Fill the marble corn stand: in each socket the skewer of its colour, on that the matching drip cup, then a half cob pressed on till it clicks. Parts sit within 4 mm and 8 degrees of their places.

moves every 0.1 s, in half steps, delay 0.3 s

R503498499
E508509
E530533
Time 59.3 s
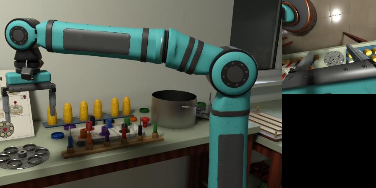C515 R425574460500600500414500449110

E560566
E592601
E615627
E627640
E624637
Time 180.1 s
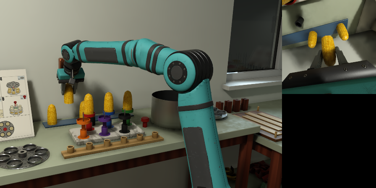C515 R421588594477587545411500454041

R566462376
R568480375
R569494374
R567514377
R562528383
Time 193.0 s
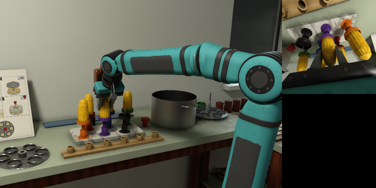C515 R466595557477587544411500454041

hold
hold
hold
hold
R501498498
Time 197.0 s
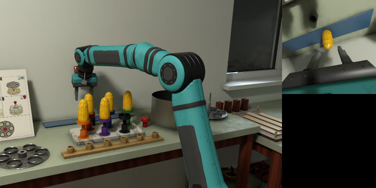C515 R435602611487594532407500464056

R503532497
R503514499500500500474
R503506499
hold
hold
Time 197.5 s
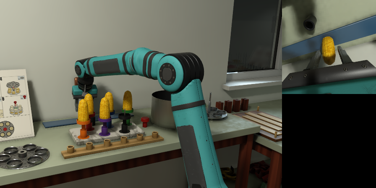C515 R435615611487594532407500464056

R503496499
R503476499
R503448497
R507406492
R513374488
R526356478
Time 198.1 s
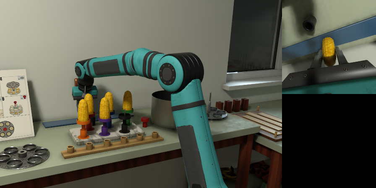C515 R435616611488594532407500464041

R538352470
R552360456
R564372446
R579390430
R592408420
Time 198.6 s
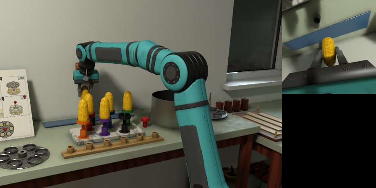C515 R438594608488594532407500464041

R602432409
R610452406
R613470403
R617484400
R617492398
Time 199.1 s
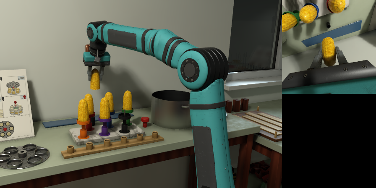C515 R453573595487594532407500464041

R615504399
R601534411
R582566429
R555582453
R530578473
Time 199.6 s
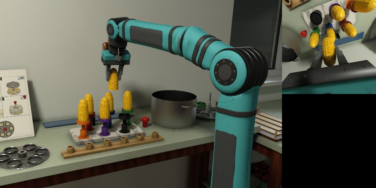C515 R476569575487594532407500464041

R513552488
hold
hold
hold
hold
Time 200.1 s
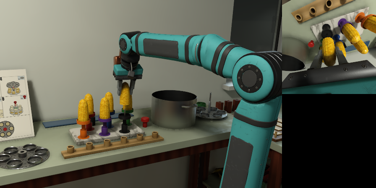C515 R487583566488594532407500464041

R501510498
R501522498
R501540498
R503548499
R503552499
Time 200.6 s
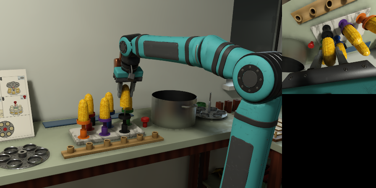C515 R487585566488594532407500464041

R503548499
R500544500
R500540500
R500532500
R500530500
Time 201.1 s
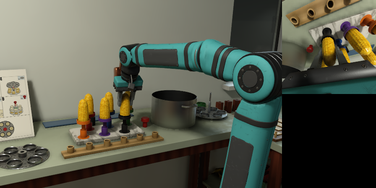C515 R487595566488594532407500464041

R499532502
R499530502
R500516500
R500500500
R502492501
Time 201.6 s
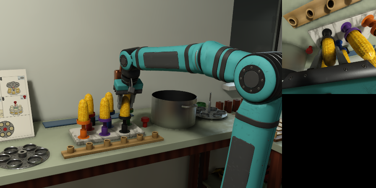C515 R487597566487593533407500464041

R503488499
hold
R501488496
hold
hold
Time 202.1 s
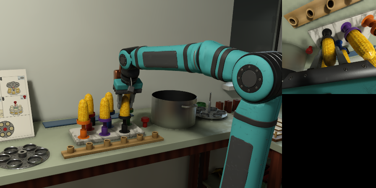C515 R487596566488594532407500464041

hold
R503502499
R503506499500500500515
hold
R501504498
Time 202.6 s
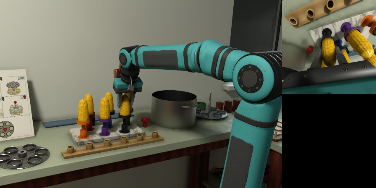C515 R487595566488594532407500464041

hold
hold
hold
hold
R505484481
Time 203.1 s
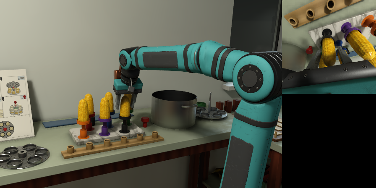C515 R487597566488594532407500464056

R509468461
R515446433
R521432414
R523422404
R523424404500500500540
R519434417500500500540
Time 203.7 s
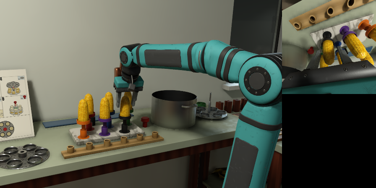C515 R488592560488594532407500464056

R515450435500500500540
R509468461498500499531
hold
hold
hold
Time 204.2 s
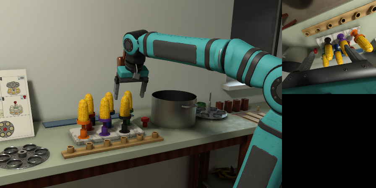C515 R492579543488594533407500464107

hold
hold
hold
hold
hold
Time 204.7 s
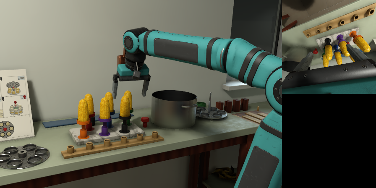C515 R492578542488594532407500464110

hold
hold
hold
hold
hold
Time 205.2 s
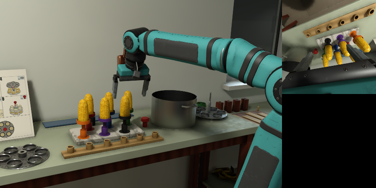C515 R492578542488594532407500464110

done
